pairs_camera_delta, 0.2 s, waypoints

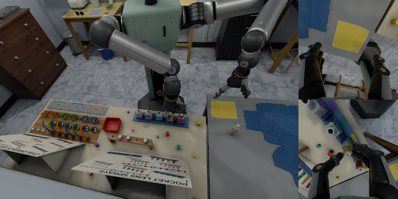R 123 81 805, 11 60 79, 67 -64 38, 25, tips 0 -22 145, 23 19 146, 0 21 146, -23 91 138. L 441 -27 796, 12 59 80, -99 11 7, 126, tips 0 76 145, 23 -74 147, 0 -74 147, -23 -74 147. Base. Camera 1557, -12 -60 -79

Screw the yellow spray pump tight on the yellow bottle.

R: position x=+1 y=-3 z=+2 rotation rx=-2.9 ry=-15.9 rz=-21.5 grip=+2 thumb thumb_x=+0 thumb_y=-1 thumb_z=+0 index index_x=+0 index_y=+3 index_z=+0 middle middle_x=+0 middle_y=+1 middle_z=+0 ring ring_x=+0 ring_y=+9 ring_z=-7 | L: position x=+0 y=+0 z=+0 | base forward=+0 left=+0 turn_left=+0.0
